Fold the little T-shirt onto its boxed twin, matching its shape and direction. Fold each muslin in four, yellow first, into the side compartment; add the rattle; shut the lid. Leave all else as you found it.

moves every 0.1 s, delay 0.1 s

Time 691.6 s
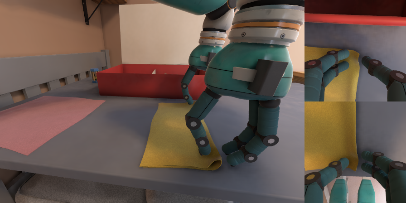C522 R526537290493600501599507485021t500480645i512518647m488518647e600454281 L533535342493600504599507486020t500519645i512482647m488482646e472468305 E508522

R511496499499499495500 L510497499498500496500
R509493499500500496500 L509493499498500496500
R506491499500500497500 L507491499498500497500
R503486499 L504486500499500498500
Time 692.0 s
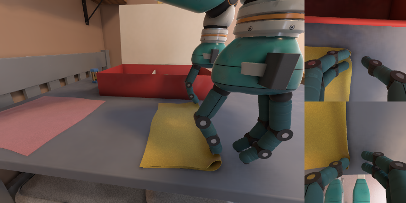C522 R529535290498600501599502486020t500481646i512518647m488518647e599451280 L536533341498600501599502486020t500519645i512482646m488482646e473468304 E508522

R502484499499501498500t500496500i500504500m500504500 L502484500499500498500t500505500i500495500m500495500
R502488501499504498500t500495500m500505500 L498487500499497499500
R501493502500507499500i500504500 L494493500500493500500
R501495502500509500500 L492495501500491500500
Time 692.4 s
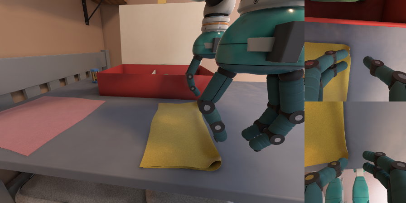C522 R530530290500600500598500480028t500477646i512522647m488522647e600448279 L536528341499600500600501490029t500524645i512478647m488478646e471465305 E508522

R501494503500510500500 L491494501500490500500
R502493504500511500500 L490493500500489500500
R502493503500512500500 L489494500500488500500
R501493504500513500500 L488494500500487500500
